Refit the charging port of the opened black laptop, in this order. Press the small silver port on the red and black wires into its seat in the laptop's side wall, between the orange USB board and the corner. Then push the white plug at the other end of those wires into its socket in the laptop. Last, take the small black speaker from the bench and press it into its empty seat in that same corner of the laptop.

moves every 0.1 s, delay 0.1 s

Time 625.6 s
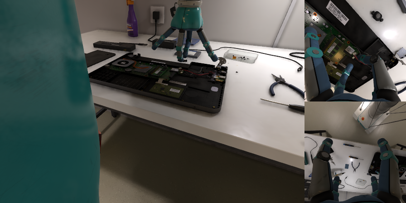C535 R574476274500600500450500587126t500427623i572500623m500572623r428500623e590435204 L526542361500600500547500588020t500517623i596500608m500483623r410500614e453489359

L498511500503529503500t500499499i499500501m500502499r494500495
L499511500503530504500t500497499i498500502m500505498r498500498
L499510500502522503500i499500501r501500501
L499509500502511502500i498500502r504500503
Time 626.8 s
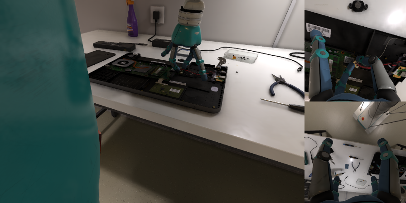C535 R574476274500600500450500587126t500427623i572500623m500572623r428500623e590435204 L525551361495600507583500556011t500513623i591500613m500489622r405500609e455491359

L499500499500499500500
Lt500495500m500503501
Lt500498498i503500497m500501499
Lt500494496i502500499m500506496r503500503
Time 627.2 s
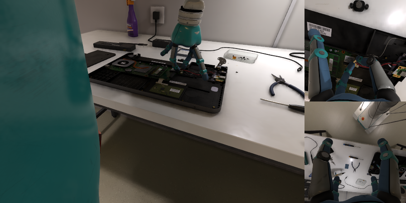C535 R574476274500600500450500587126t500427623i572500623m500572623r428500623e590435204 L525550361495600507582500557007t500511624i593500612m500490623r404500609e455491359

Li499500501r505500504
L500500500500499499500t500494497i497500502m500507497
L500499500499496499500i496500503r505500504
L501499499498491499500i496500503r505500504
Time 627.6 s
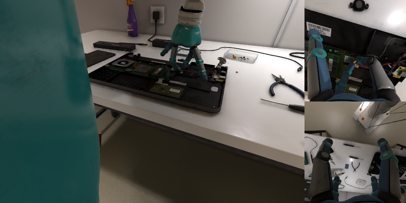C535 R574476274500600500450500587126t500427623i572500623m500572623r428500623e590435204 L525551361495600507581500559006t500510623i590500613m500491622r409500613e455491359

L502499498498485498500i495500503r506500504
L503499497498482498500
L504499497498482497500i496500503r504500503
L504499498498482497500i495500503r505500503
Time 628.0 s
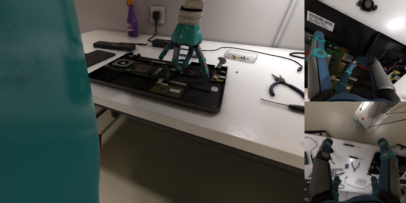C535 R574476274500600500450500587126t500427623i572500623m500572623r428500623e590435204 L526550360497600502564500577006t500510623i586500616m500490623r415500617e455493359

L504499498498483497500t500495498m500506497r504500502
L503500498498485497500i498500501m500507497r501500501
L502500498499487497500i499500501r501500500
L500500499499490498500i499500500
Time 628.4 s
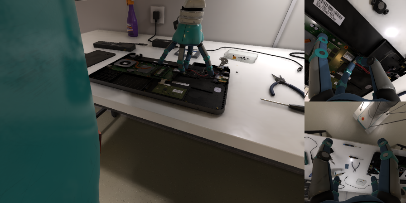C535 R574476274500600500450500587126t500427623i572500623m500572623r428500623e590435204 L528551360500600500547500588006t500510623i582500619m500491623r417500618e455494358

L500501499500494499500t500494497r500500499
Li499500500r501500500
hold
hold
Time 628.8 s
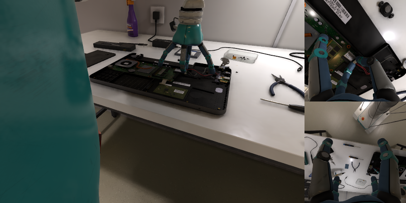C535 R574476274500600500450500587126t500427623i572500623m500572623r428500623e590435204 L528551360502600500539500592006t500510623i581500619m500491622r418500618e454494358

L499499500
L499497500500501500500t500495498i501500499m500505498r499500500
L499496500t500496498i503500499m500503498r497500499
L500495499500501500500i504500498r496500498
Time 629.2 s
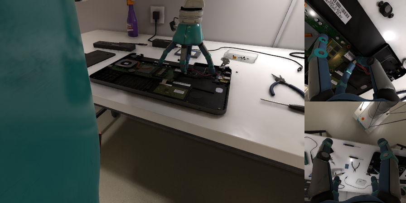C535 R574476274500600500450500587126t500427623i572500623m500572623r428500623e590435204 L528550360502600499540500592007t500510623i582500618m500490623r418500618e454494358

L503496498500501500500i505500497m500504498r496500497
L505498497500501500500r496500498
L505499497500501500500
L505499497500501500500
